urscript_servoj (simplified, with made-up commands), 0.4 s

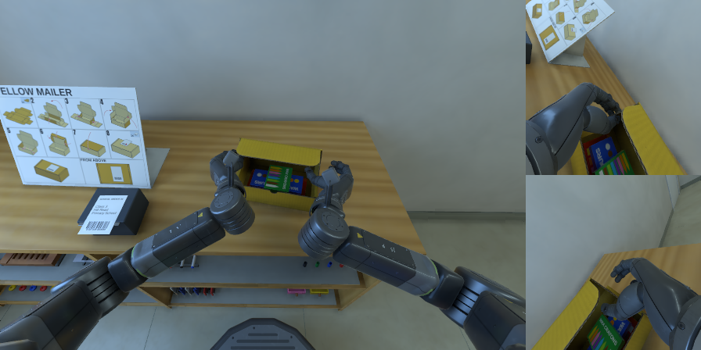R joints 33 32 -61 126 -30 -100 156, 481 -151 144, 90 28 -32, 27 -96 -7, 55, tips 15 13 124, 23 85 124, 7 82 126, -10 40 63, -21 39 57. L joints 35 21 -59 112 -28 -86 152, 538 66 133, 84 -44 -31, -43 -90 10, 0, tips 15 -41 124, 24 -52 124, 7 -53 125, -10 -43 56, -22 -42 51. Torso joints 303. Base. Head 0 47. Camera 87 0 571, 66 0 -75, 0 -100 0
right: servoj([0.5752, 0.5645, -1.0711, 2.2072, -0.5214, -1.7482, 2.7257])
right: rq_move(109)
right: set_thumb([0.015, 0.013, 0.124])
right: set_index([0.023, 0.085, 0.124])
right: set_middle([0.007, 0.082, 0.126])
right: set_ring([-0.010, 0.040, 0.063])
right: set_little([-0.021, 0.039, 0.057])
left: servoj([0.6142, 0.3606, -1.0256, 1.9559, -0.4955, -1.4970, 2.6580])
left: rq_move(255)
left: set_thumb([0.015, -0.041, 0.124])
left: set_index([0.024, -0.052, 0.124])
left: set_middle([0.007, -0.053, 0.125])
left: set_ring([-0.010, -0.043, 0.056])
left: set_little([-0.022, -0.042, 0.051])
set_torso([0.303])
set_base([0.000, 0.000, 0.0000])
set_head([-0.0004, 0.8196])

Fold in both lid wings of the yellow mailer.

right: servoj([0.3912, 0.7345, -0.8650, 2.3555, -0.4983, -1.6270, 2.5961])
right: rq_move(96)
right: set_thumb([0.015, 0.010, 0.125])
right: set_index([0.024, 0.085, 0.125])
right: set_middle([0.006, 0.085, 0.126])
right: set_ring([-0.010, 0.040, 0.066])
right: set_little([-0.021, 0.039, 0.058])
left: servoj([0.6135, 0.3672, -1.0245, 1.9558, -0.4880, -1.4835, 2.6583])
left: set_thumb([0.020, -0.080, 0.100])
left: set_index([0.019, -0.035, 0.115])
left: set_middle([0.004, -0.032, 0.112])
set_base([0.000, 0.000, 0.0001])
